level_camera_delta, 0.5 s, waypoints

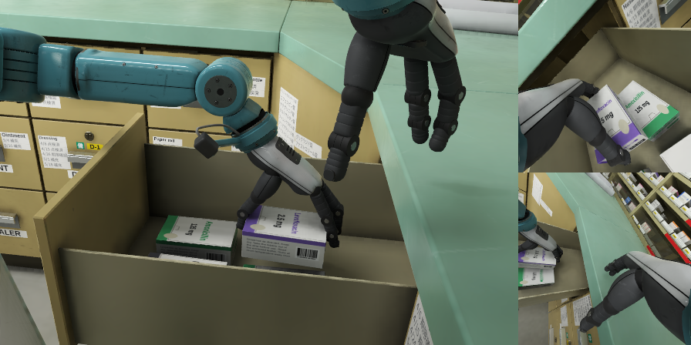R 110 153 348, 0 100 0, 78 0 63, 96, tips 15 -12 123, 21 106 124, 4 106 125. L 58 379 553, -3 100 -3, -98 -3 17, 96, tips 15 18 119, 22 -113 121, 4 -108 124. Camera 468, 2 46 89, 100 -5 0

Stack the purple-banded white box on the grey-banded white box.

R500500500500500500500 L393499466498499497500t500495502i499510504m500502500
